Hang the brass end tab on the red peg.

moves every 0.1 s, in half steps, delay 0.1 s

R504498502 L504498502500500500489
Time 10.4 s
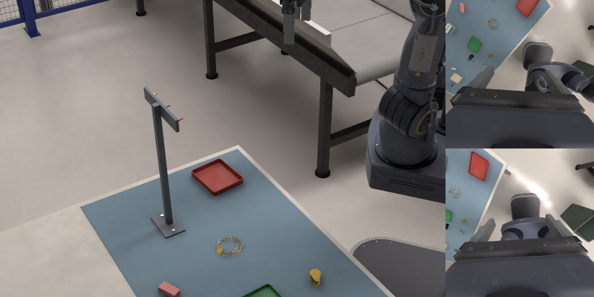C536 R543703676500600500539500592110e612662709 L533685608500600500539500592110e603659596

L503506499
L500520496500500500477
R503500499 L495544488500502500500
L488570483500506500476
L481594475500518500500
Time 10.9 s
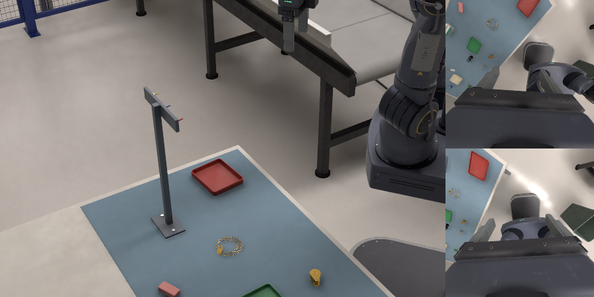C536 R543703676500600500539500592110e611662709 L531692606501600500540500592080e604659596

L471614468499532502488
L464624464499546502500
L461624461499558502489
L460614463502564501500
R504498502 L461606465502564501489
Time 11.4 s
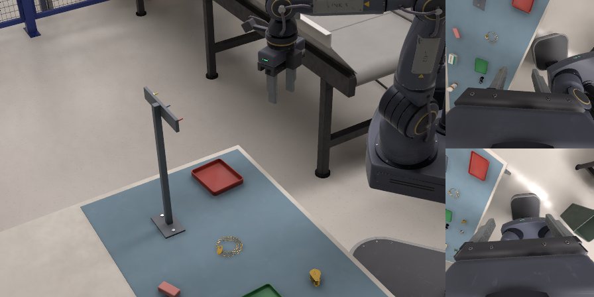C536 R543703676500600500539500592110e611662709 L521726596501600500576499565053e599660592

L461602465500566500500
L459598465500566500488
L456602463501564498500
L450608460500564496489e416542445
L447614458499560497500e410556438
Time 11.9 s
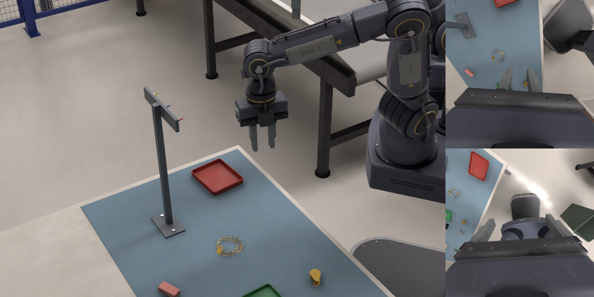C536 R543703676500600500539500592110e612662709 L511752587503600500599497517023e584664583

L444618455499552497500
L443616457499536497500
L439620457499520497500
L441614458499508497500
L445604462
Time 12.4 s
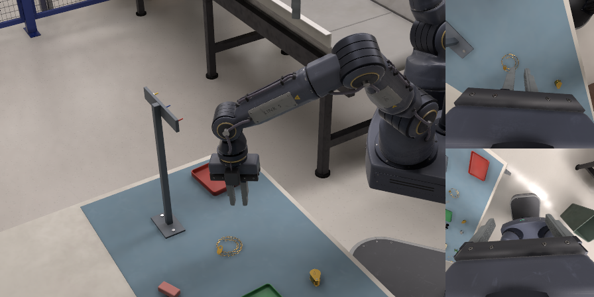C536 R543703676500600500539500592110e612662710 L495784575508600499598492482019e560682569

L454586471
L464570478
L475552483
L485530490
L493514496
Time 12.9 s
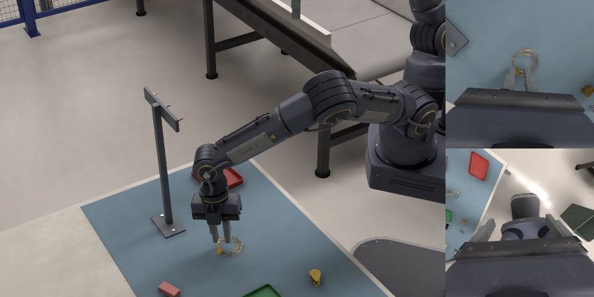C536 R543703676500600500539500592110e612662710 L485804569508600499598492482019e545702564

hold
hold
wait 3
L504496502
L504494502
hold
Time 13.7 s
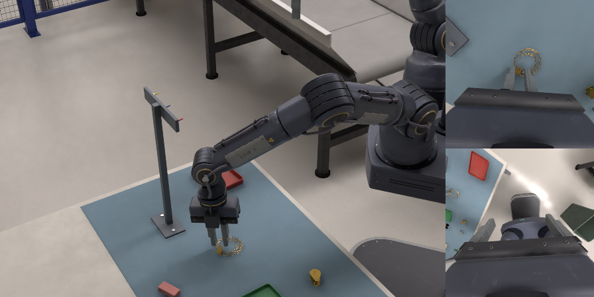C536 R543703676500600500539500592110e612662710 L485805569508600499598492482019e545702564

hold
hold
L502500501500504500500
L502504501500510500500
L502506501500512500500
L502506501500512500500
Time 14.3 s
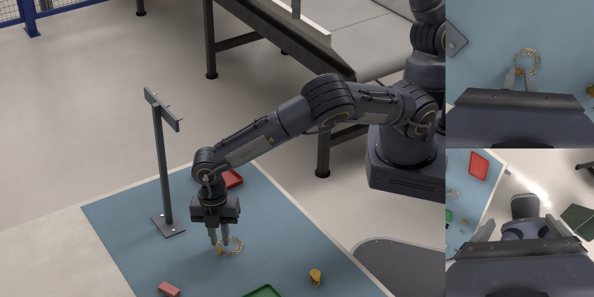C536 R543703676500600500539500592110e612662710 L485805569508600498597492477019e545703564

L502506501499514502500
L502506501499514502500
L502506501500510500500
L502506501
L502506501
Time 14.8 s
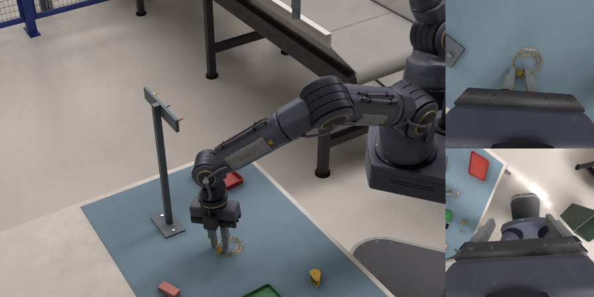C536 R543703676500600500539500592110e612662710 L484807569507600497594492468019e544704564

L504506500
L504506500
L502504501
L502498501
hold
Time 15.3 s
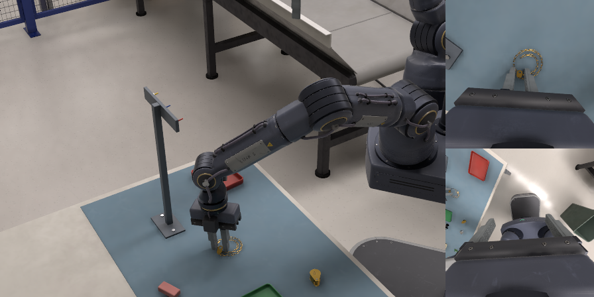C536 R543703676500600500539500592110e612662710 L484809569507600497594492467019e544705563

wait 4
L502498501500500500496
hold
hold
hold
L503498499499500502496
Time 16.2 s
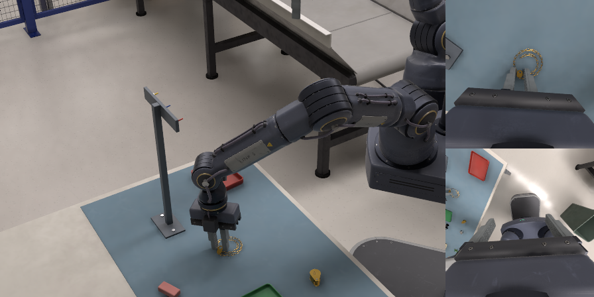C536 R543703676500600500539500592110e612662710 L484809569507600498594492467015e544705563

hold
L504498500500500500497
hold
hold
hold
L504488502
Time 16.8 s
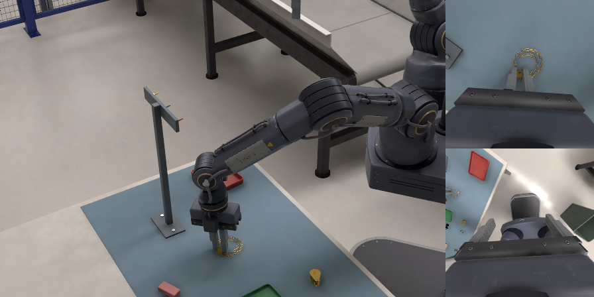C536 R543703676500600500539500592110e612662710 L484809568507600498594492467012e544704563

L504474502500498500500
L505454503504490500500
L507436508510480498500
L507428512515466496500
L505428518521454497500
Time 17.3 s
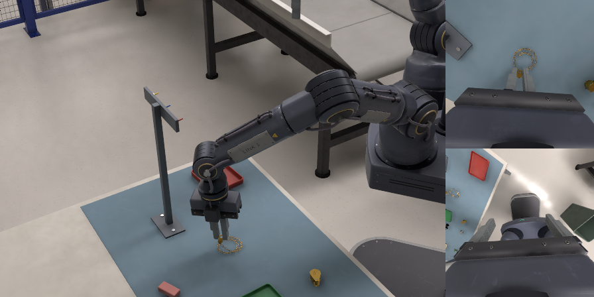C536 R543703676500600500539500592110e612662710 L485798569508600503597493477012e547700564

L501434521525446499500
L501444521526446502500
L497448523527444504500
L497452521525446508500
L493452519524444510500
